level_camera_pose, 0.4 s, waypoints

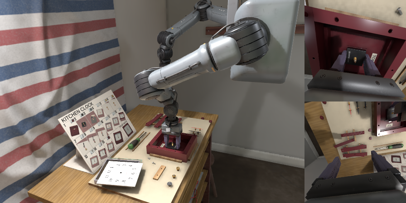R 57 439 1285, 0 100 0, -42 0 -91, 94. L 66 662 1025, 0 100 0, -90 0 43, 51. Base. Camera 697, -2 37 93, 100 6 0
R514610571500600500458500409094 L516665506500600500410500543051 B500500500

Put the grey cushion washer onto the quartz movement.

R514610571500600500460500408094 L516664506500600500410500543066
